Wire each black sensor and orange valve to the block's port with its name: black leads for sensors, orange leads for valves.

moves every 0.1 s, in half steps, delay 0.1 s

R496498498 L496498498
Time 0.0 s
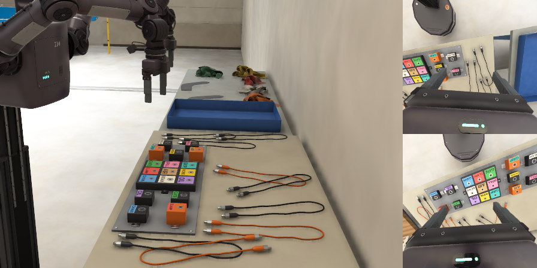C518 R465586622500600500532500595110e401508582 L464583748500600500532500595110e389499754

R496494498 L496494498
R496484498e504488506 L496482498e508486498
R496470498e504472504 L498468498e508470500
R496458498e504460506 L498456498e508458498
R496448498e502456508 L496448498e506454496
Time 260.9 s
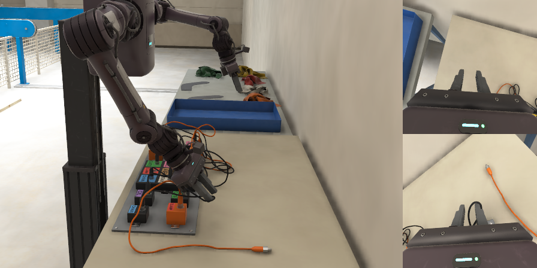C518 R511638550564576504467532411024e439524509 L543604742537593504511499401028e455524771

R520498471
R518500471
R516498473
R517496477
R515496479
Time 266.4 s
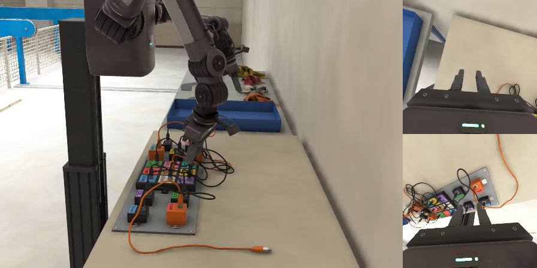C518 R496612555479593531455519413032e472479531 L544604741537593504511500401028e454524772

R544514461494496474500e470522466
R553520449489494459500
R555524445483490445500
R555530449478488437500
R557534450474488435500
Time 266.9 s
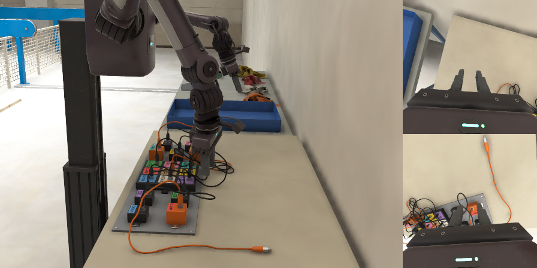C518 R511619542517597519471523407032e462484523 L544604741537593504511500401028e454524772

R557540450472490438500e480560463
R555548451470490442500
R545552457473494452500
R538550466477496459500
R532548470480496465500
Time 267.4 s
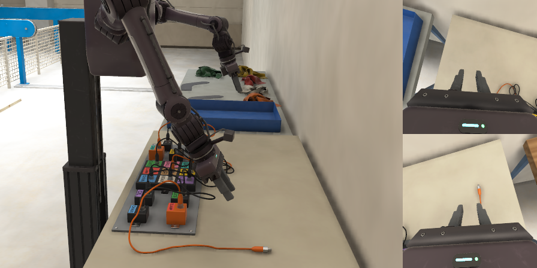C518 R525632530560580500488510401032e454507512 L544604741537593504511500401028e454524772

R520542475485498477500
R507532480489502489500e368628500
R503524484494502492500e391614517
R508524496498498494500
R508528496498498496500
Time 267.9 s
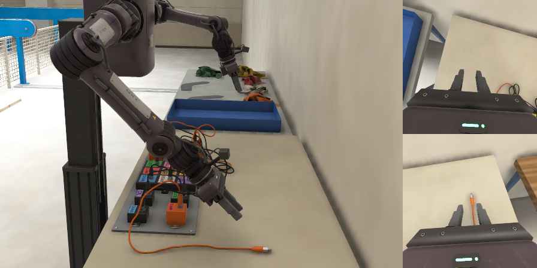C518 R529642525570571494490502401032e429538512 L544604741537593504511500401028e454524772

R510528493498500494500
R508532494498500494500
R504544494
R500546496
R498528500
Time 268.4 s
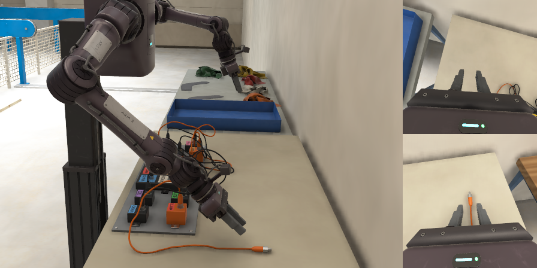C518 R531653524572569493490501401032e425553518 L544604741537593504511500401028e454524772

hold
hold
hold
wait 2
R498496500
hold
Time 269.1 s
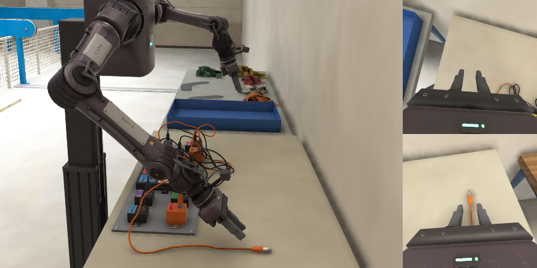C518 R531653524572569493490501401032e425554518 L544604741537593504511500401028e454524772

hold
R526508496
R552518495498498500500
R554528495
R542538495500498500500
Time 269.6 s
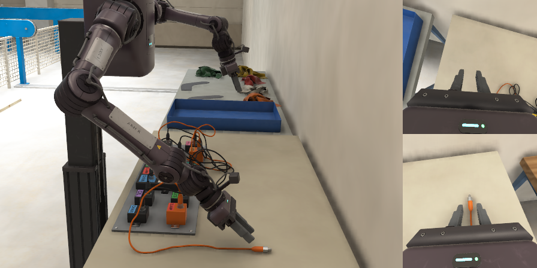C518 R541658523572569493491500400032e430562522 L544604741537593504511500401028e454524772

R524538499
R508530502
R500516500
hold
hold
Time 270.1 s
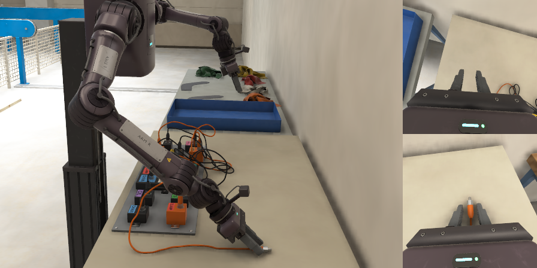C518 R543664523572569494491500400032e434568526 L544604741537593504511500401028e454524772

R498498500500500500468
hold
hold
hold
hold
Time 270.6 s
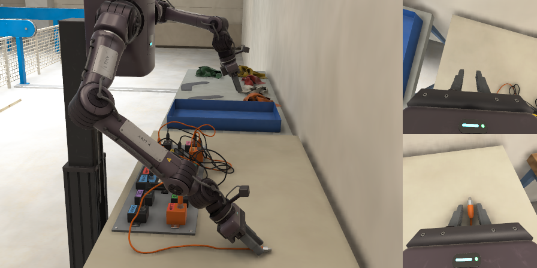C518 R543664523572569494491500400024e434568526 L544604741537593504511500401028e454524772

hold
hold
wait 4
Re511490491
Re521480483
Re523480483
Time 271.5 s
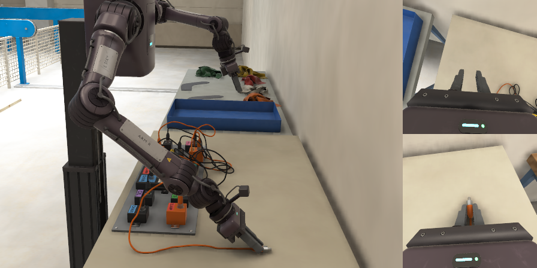C518 R543664523572569494491500400013e436566524 L544604741537593504511500401028e454524772

Re521482487
R498482500
R496456500
R489430511
R478410527
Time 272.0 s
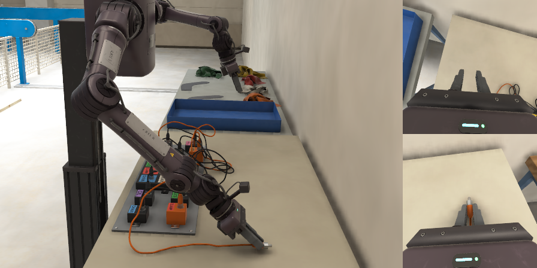C518 R543655524572569494491500400013e436556518 L544604741537593504511500401028e454524772

R465404548508504500500
R452414567520512501500
R443428582532520500500
R437440590542526501500
R436450592550532503500
